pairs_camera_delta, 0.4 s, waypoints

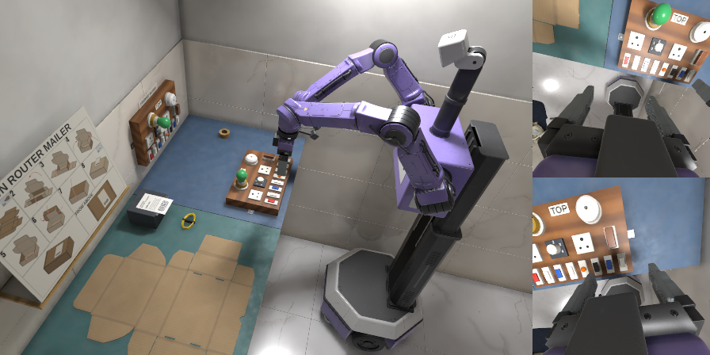R 92 -157 1628, -27 66 70, 24 -66 72, 94. L 62 -52 1345, -7 72 69, 19 -67 72, 94. Base. Camera 1162, 7 -72 -69

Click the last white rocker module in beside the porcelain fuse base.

R: position x=+0 y=-1 z=-1 rotation rx=+0.1 ry=+0.1 rz=-0.1 | L: position x=+0 y=+0 z=+0 rotation rx=+0.0 ry=+0.0 rz=+0.0 | base forward=+0 left=+0 turn_left=+0.0
